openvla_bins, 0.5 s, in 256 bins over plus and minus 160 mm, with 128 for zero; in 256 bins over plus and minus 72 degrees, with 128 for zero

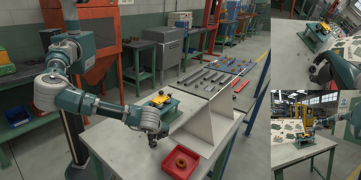R 82 222 721, 2 88 47, 46 -42 78, 39, tips 15 19 125, 23 72 126, 7 74 126, -10 40 66, -21 39 60. Base. Camera 566, -3 -89 -46

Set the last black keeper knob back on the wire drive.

129 133 131 128 128 128 52 128 134 128 128 121 128 128 121 128 128 128 128 128 128 128 128 128 128
